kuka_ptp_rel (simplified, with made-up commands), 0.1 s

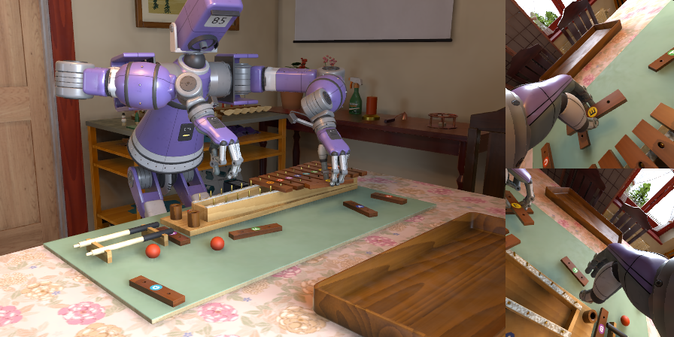R joints 131 53 -100 112 65 -60 52, 563 -152 153, 0 0 -100, 97 26 0, 37, tips 15 21 125, 23 73 125, 6 72 125, -10 40 66. L joints 123 46 -99 101 57 -58 59, 609 155 101, 0 0 -100, -99 13 0, 24, tips 15 -29 124, 24 -68 125, 7 -67 125, -10 -42 56. Torso joints 331. Base. Camera 1626 -759 448, -82 53 -23, 54 84 0

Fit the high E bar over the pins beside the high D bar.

R: PTP_REL {A1 -0.36, A2 -0.11, A3 -0.16, A4 -0.16, A5 -0.30, A6 0.26, A7 0.10}
R: GRIP(36.6)
L: PTP_REL {A1 -0.44, A2 0.00, A3 0.12, A4 0.70, A5 1.21, A6 1.83, A7 -3.58}
L: GRIP(8.6)
SET_torso({t1 2.4})
